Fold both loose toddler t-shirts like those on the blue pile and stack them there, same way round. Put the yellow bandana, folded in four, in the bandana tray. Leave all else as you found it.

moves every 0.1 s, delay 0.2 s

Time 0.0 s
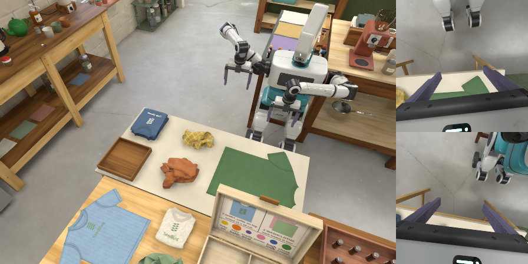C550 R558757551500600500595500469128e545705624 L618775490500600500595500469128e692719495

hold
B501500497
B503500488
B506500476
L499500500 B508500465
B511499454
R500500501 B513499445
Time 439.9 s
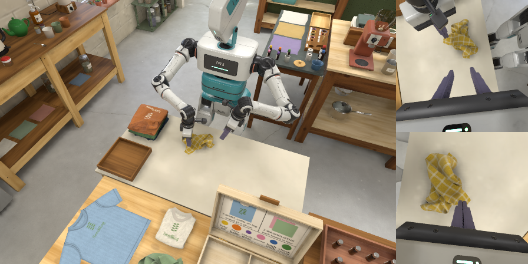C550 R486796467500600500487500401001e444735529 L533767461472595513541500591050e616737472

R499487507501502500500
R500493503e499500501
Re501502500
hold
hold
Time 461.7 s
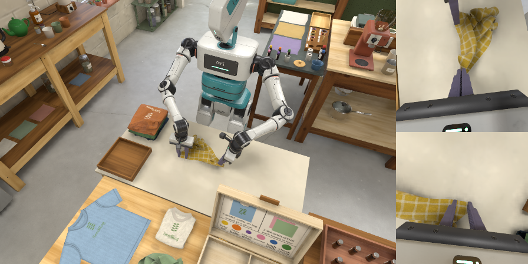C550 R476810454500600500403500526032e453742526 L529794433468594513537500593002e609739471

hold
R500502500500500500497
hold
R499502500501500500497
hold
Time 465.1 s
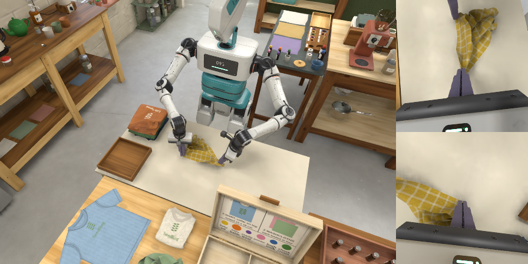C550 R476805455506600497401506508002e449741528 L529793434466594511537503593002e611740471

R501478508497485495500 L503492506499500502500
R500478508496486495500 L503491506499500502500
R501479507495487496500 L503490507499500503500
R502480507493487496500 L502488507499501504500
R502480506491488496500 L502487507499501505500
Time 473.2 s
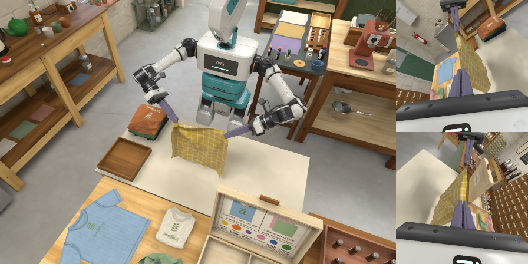C550 R473723442562553442468448420002e426730543 L528723420415553501533551579002e621727471

R488507477497500501500 L489507477
R492505485498500501500 L492505484498499500500
R496502493 L496502492
hold
hold
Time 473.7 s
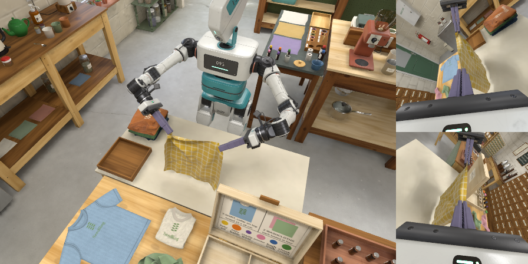C550 R467727430561551439469445422002e431727537 L523726408414551498531555577002e611726468

R500500500
hold
L500500500
hold
hold
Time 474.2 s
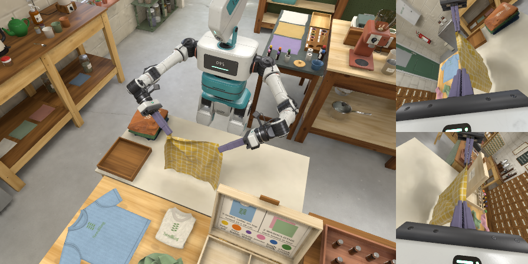C550 R467727429560551439469444423002e432727536 L522727406414552497531556577002e610726468

R501504502 L500504502
R502509504 L501509504
R503515508 L504515508
R504519513 L506518513
R506520516 L507519516
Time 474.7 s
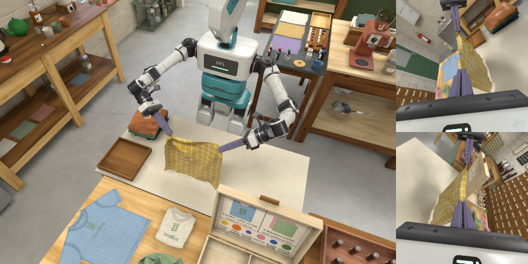C550 R467729429560551439469444423002e431728537 L522729407414552497531556577002e612727468

R507518517 L507518517
R508517519 L508518518
R508517520 L508517519
R508516520 L508516520
R508516519 L508516520
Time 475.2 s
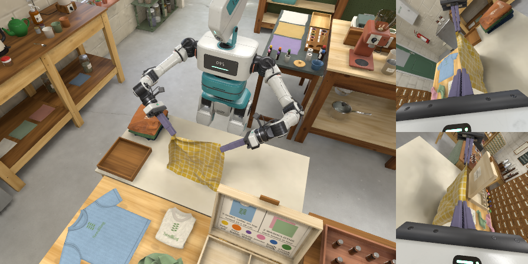C550 R471739438560551439469444423002e426738546 L526739416414552497531556577002e622736474

R508517519e496516517 L508516519
R508517519500500501500 L508516518
R507517518 L508517518500500499500
R508517518501500501500 L508517519
R508518519 L507517519499500499500
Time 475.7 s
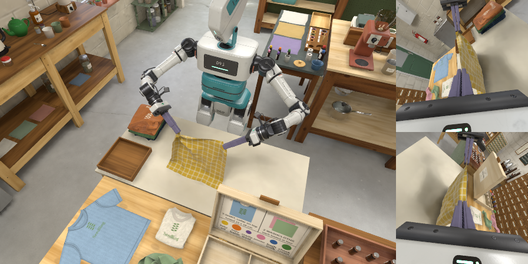C550 R475748449560551438469444423002e423747556 L530748426414552497531556577002e634741481

R508518519 L507518518
R508517518500501501500 L508518518500499499500
R507517518 L508517518
R507517519 L508517519
R508517519501500500500 L507517519499500499500
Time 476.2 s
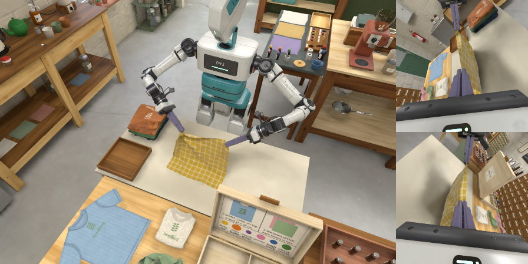C550 R479757459558553438469444423002e420752567 L534757436415553496531556577002e644742489

R508518518501500501500 L507517518
R508517518 L508517518
R507517519500501501500 L508517518500499499500
R507517519501501501500 L508517518
R508517518 L508517519
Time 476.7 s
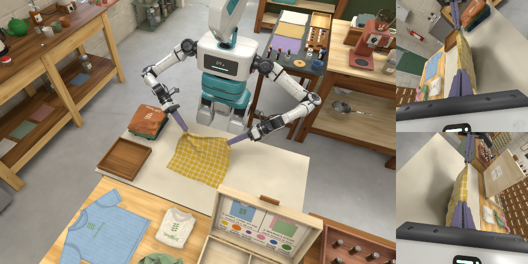C550 R483766468557554438469444423002e419755577 L538766446416554494531556577002e653739497

R508517518 L508518518500500499500
R508518518500500501500 L507518518
R507518518 L507517519500499499500
R507518518501501501500 L508517518
R507518518501501501500 L508518518500500499500
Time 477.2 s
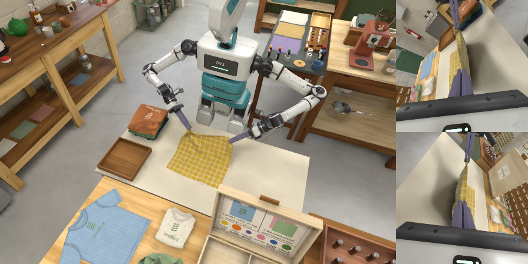C550 R487776479556555438469444423002e419757587 L542776457417555493531556577002e660732504

R508518518 L508519518499500499500
R507518518500500501500 L507519518
R507518518500501501500 L507518518500499499500
R507518517501501501500 L507518517
R508518517 L508519518500500498500
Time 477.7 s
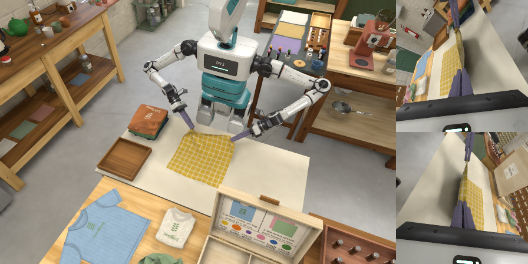C550 R491786489554556437469444423002e419757597 L546786467418556492531556577002e663723507

R508519518500500501500 L508518517
R507519518500501501500 L507518518499499499500
R507518518501501501500 L507518518
R507518518 L508518518
R507517517500500501500 L508518517500500499500
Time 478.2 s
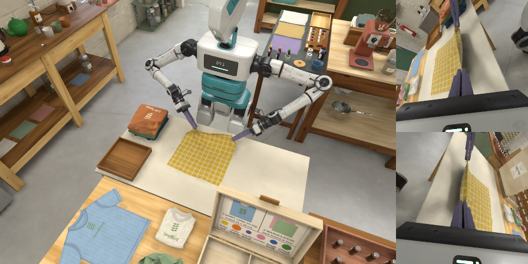C550 R495796499552558437469444423002e421758606 L550796477419558490531556577002e664718508

R506515514 L506515514
R504512511 L504511510
R502507506 L503507506
hold
hold
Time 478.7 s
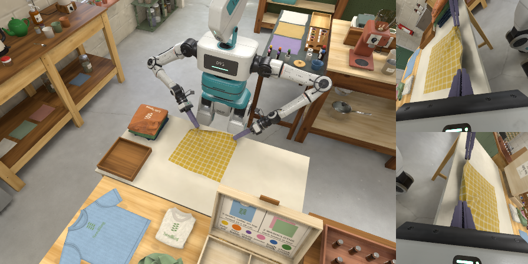C550 R498805507551558437469444423002e423759613 L553805485420559490531556577002e664719509

hold
hold
hold
R501501503
R502501506
R503501508499500501500 L500501501
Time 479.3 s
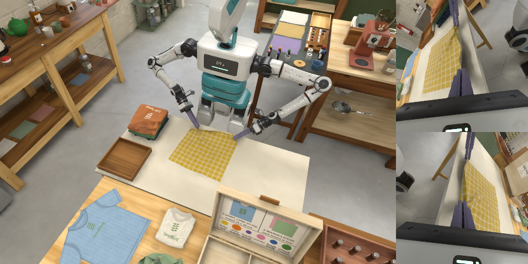C550 R498805508551559437469444423002e423759613 L554805485420559490531556577002e664719509

R504502510 L500502501
R504502512498500500500 L500502501
R504502512 L501502501
R503501509499500501500
R502501507
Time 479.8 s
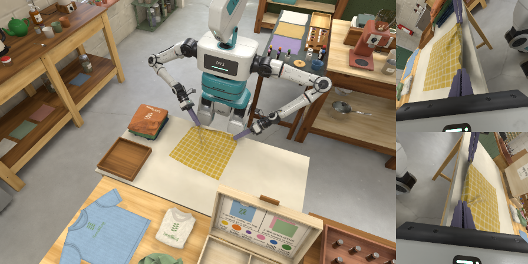C550 R500806513551557436470442424002e424758617 L554806486420559490531556577002e664719509

R501501504500500500500 L500500500
R500501501
hold
hold
R500500500500500500534 L500500500500500500534
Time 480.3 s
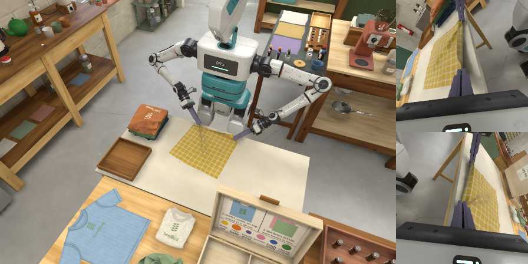C550 R501807515550557435470441425002e425757620 L554806486420559490531556577002e664719509

hold
hold
hold
hold
hold
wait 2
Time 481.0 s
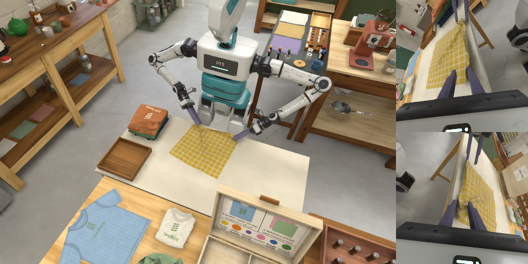C550 R500805514550555434470439427034e424757620 L553805484419558489531557576034e664719509

hold
hold
hold
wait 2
R501505506506500500500 L504505509503500498500
R499501506509500499500 L507502510505499497500
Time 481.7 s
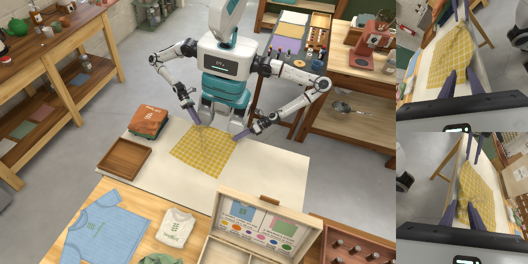C550 R500805514550555433470439427034e425757620 L553805484419558488530558576034e664719509

R495494503512501499500 L510496510507499495500e499478496
R491486499513502499500 L511490504506499493500e497471495
R490483496513502500500 L510486499506498492500e491461489
R491485495512502501500 L509486497506497491500e483453482
R491486494511502502500 L506487497506498490500
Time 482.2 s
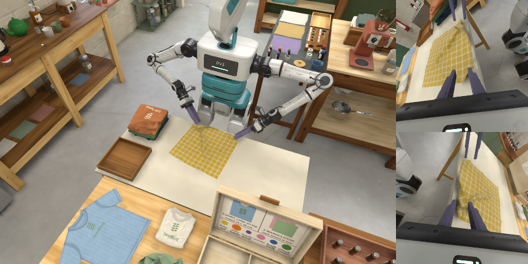C550 R498802515549564441467451419036e422755616 L556803487423564491532550580036e663711508

R490487494511502504500 L504487495505497490500
R489488493512503505500 L503487493505497490500
R489487491512503505500 L504485490505497489500
R489486490512503505500 L505483488505497489500
R489485490511503504500 L505483488505497489500
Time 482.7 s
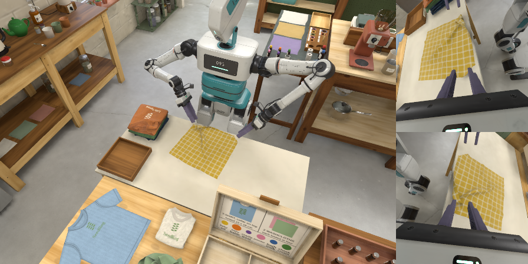C550 R493794511543578455465468412036e420758600 L560795484437578495536535586036e648684497

R490487492509502504500 L504485489504497492500
R493491494506501503500 L503489492503498494500
R497495497503501501500 L502494496
R499499499
hold
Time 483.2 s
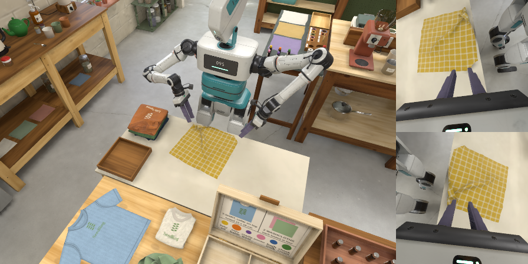C550 R488787507535588469464482409036e420758581 L562787479452588499537521591036e642673499

hold
L500500499
L501500498500499500500
L504499495
L507498492500498500500
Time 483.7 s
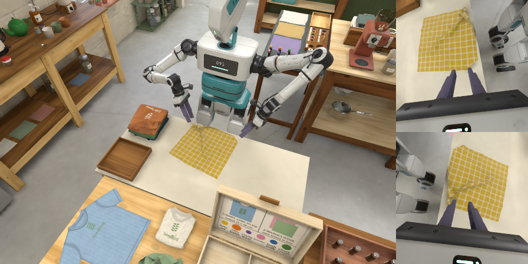C550 R487787506535588469463483409036e420758580 L562786478452588499537521591036e642673499

L510498490500496500500e516510509
L512498488500496500500e521516511
L513499487501495501500e523521512
L514501486501495501500e524525512
L515503487502495500500e524532511
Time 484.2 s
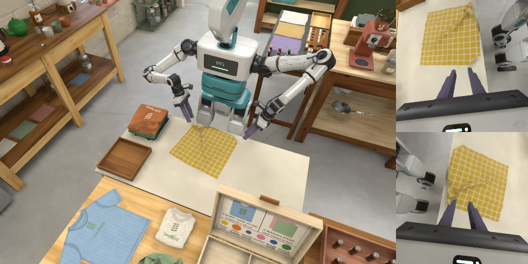C550 R487787507535588469463483409036e420758580 L567785473452588496531521593036e649678503

L514505489503495500500e522536510
L511509490503496500500e520542508
L507512492504497500500e515547504
L502514494505498500500e510550500
L496516495505500499500e503551494
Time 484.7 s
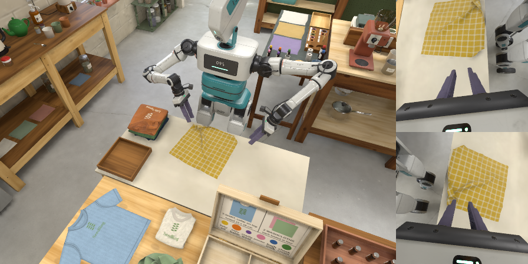C550 R487787507535588469463483409036e420758581 L574788467451587496523517596036e662696509

L490517497505502497500e496553488
L486517498505503496500e488553484
L480514497504504495500e481547479
L477513497504505494500e474540474
L475510496502507492500e469534472
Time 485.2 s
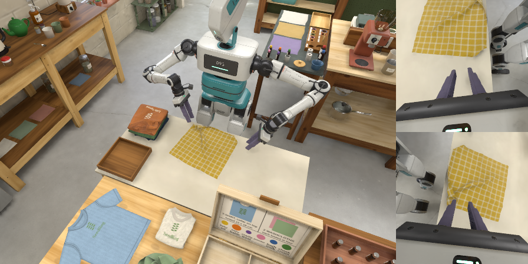C550 R487787506535588469463483409036e420758580 L571796465454588505525507597036e662725505

L474506496500508491500e465528471
L475502495499508490500e463520471
L477498494497508490500e462513472
L478495493496507490500e463508475
L480493492495506490500e463503477
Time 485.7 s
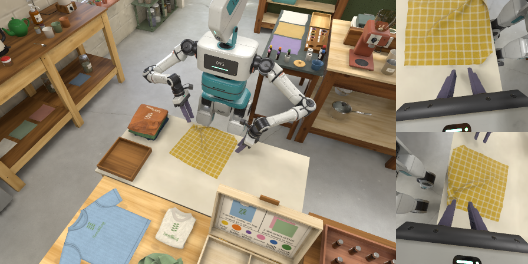C550 R487787507535588469463483409036e420758580 L556800462471595514539499592036e644742489

L483492492495505491500e467499481
L486491493495504492500
L489491494495504493500
L492492495496503494500
L495495496497501496500
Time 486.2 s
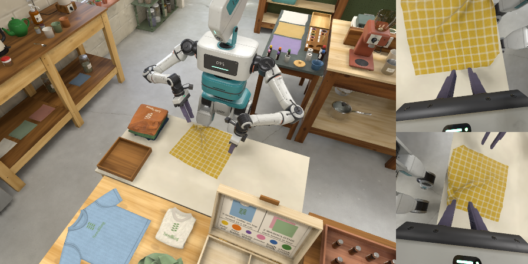C550 R487787506535588469463483409036e420758580 L547796458489599507548499588036e625743478

L497497498498501498500
hold
L500500500
hold
hold
R497502496502501502510 L500501500500500500510
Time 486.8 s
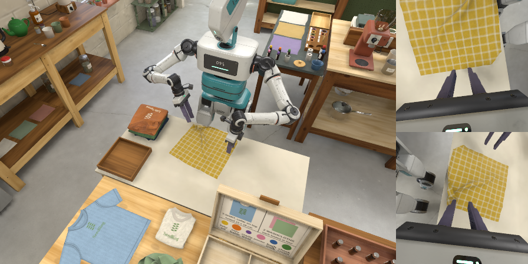C550 R487787507535588469463483409036e420758581 L545794456494600503550500587036e619742475

R494504492504502503500 L499502500
R491507487506503504500 L499504499
R489509484508504506500 L499504499
R489509484509505507500 L499504500499499499500
R490509485509505506500 L499505500
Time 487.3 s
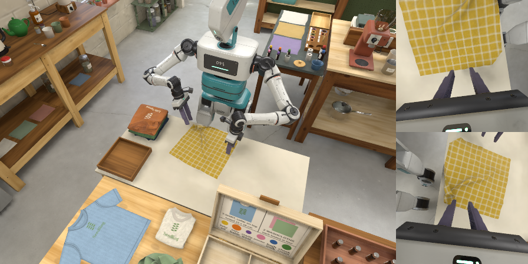C550 R484789502529592474461487409036e422758575 L544795456494600503550500587046e619743475

R491509488509505506500 L499505500499500499500
R492508490508505507500e505491476 L499505499
R494509493508505507500e502486478 L499505499500500499500
R496510496508505507500e501485481 L499505499
R498514498507504508500e504487481 L499508499499500498500
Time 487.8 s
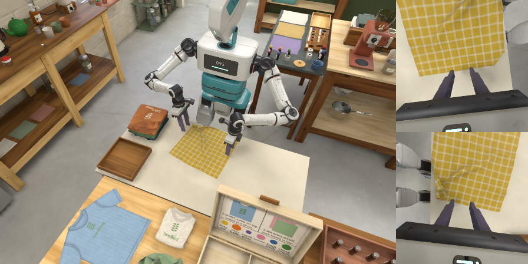C550 R479794495516598489453497412046e426755560 L544798456496600502550500587046e618744475

R501518499506503509500e506490482 L498511499498500498500
R503517499504502507500e507493485 L498510499498499498500
R503512498503502505500e506495488 L499507499
hold
R501501500500500501500 L500501500
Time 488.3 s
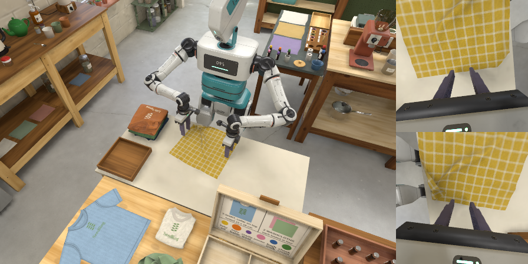C550 R479802494501600499448500415046e429749550 L543802455499600500549500587046e615745475

hold
hold
hold
R500503500 L499502500
R500506500 L499505500
R500509500 L500509500
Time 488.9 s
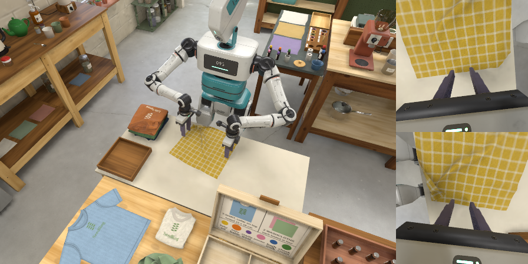C550 R480803494499600500447500415046e430749548 L543803455499600500549500587046e615746475

R500510499 L500511500500501500500
R500511499 L499511500
R500511500 L499511501
R500510500 L500509501
R500507500 L500507500
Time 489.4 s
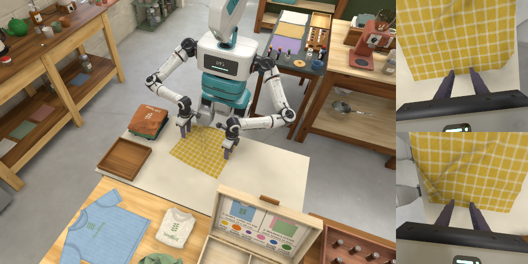C550 R480807494499600500447500415046e430750549 L543807455499600500550500587046e615747475

hold
hold
R500502500500500500497 L500502499500500500497
L500502500500500500508
hold
R499502500500500500497
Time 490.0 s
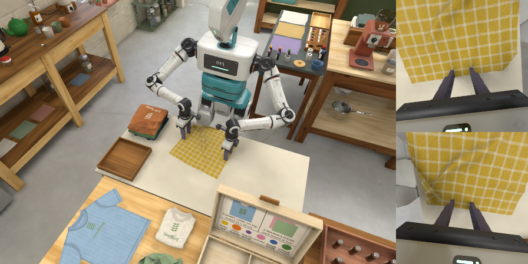C550 R480810494500600500447500415046e430751550 L542810455499600500550500587046e615748476

L500502499500500500497
R499502500500500500497
hold
R500502500500500500497 L500502500500500500508
L500502500500500500508
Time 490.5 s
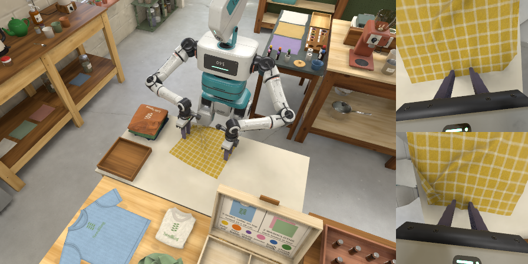C550 R480810494500600500448500415037e430751550 L542810455500600500550500587044e615748476

R500502500501500500497 L500502500500500500497
hold
R499502500500500500497
hold
R500502500500501500497 L500502500500500500497
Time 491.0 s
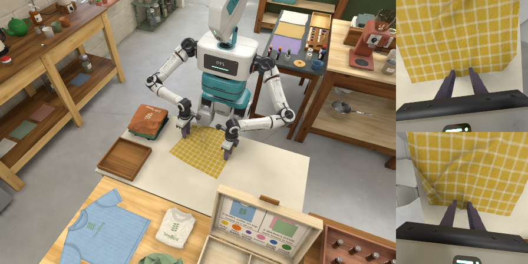C550 R480810494500600501448500415031e430751549 L542810455499600500550500587042e615748476

hold
R500502500500500500497 L500502500500500500497
hold
R500502500500500500497 L500502500500500500497
hold
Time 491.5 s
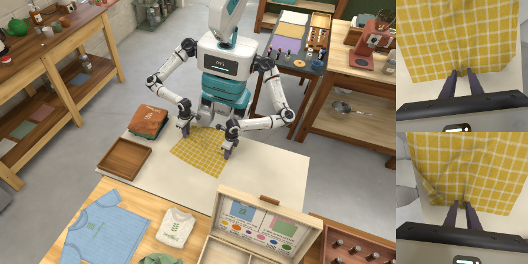C550 R480810494500600500447500415023e430751550 L542810455500600500550500587032e615748476

R500502500501500500497 L500502500500500500497
hold
R499502500500500500497 L500502500500500500497
hold
R500502500500500500497 L500502500500500500497
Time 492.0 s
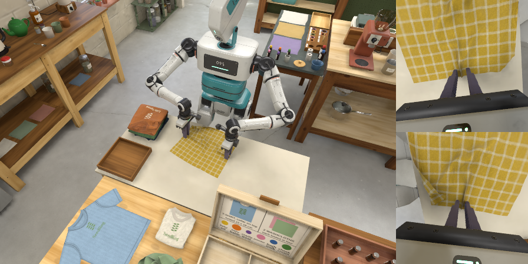C550 R480810494500600501447500415017e430751549 L542810455500600500550500587026e615748476

hold
R500502500500500500497 L500502500500500500497
hold
R499502500500500500497 L500502500500500500497
hold
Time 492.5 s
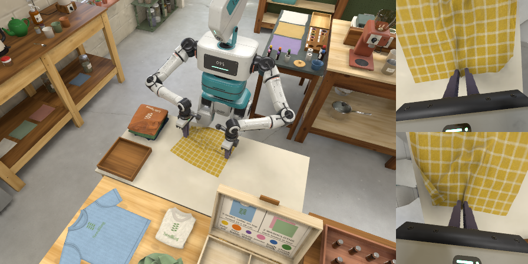C550 R480810494500600500448500415008e430751550 L542810455500600500550500587018e615748476

L501502500500500500497
hold
L500502499500500500497
hold
L500502499500500500497
